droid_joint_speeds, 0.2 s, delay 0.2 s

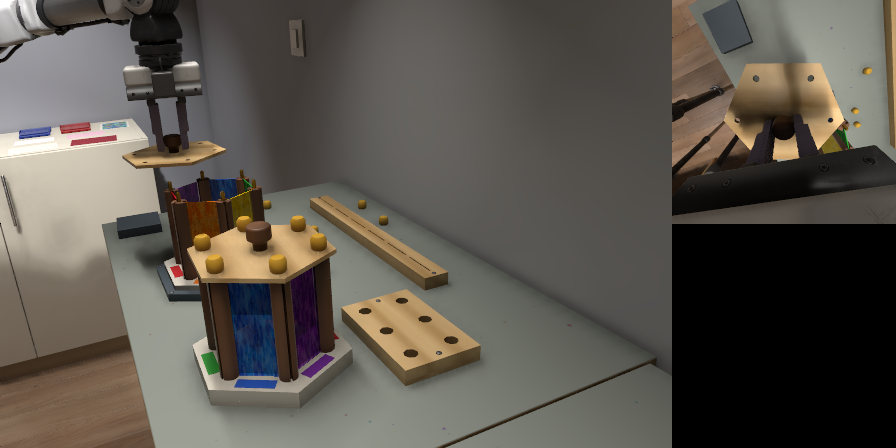R joints -93 101 74 130 72 95 51, 552 149 198, -1 1 -100, 100 -2 -1, 26. Torso joints 624. Base. Camera 551 -798 388, 25 90 -35, 96 -29 -5

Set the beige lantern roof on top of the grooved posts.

[0.58, 0.05, 0.18, -0.09, 0.07, -0.13, -0.19, 0.88, 0.000, 0.000, 0.000, 0.00]
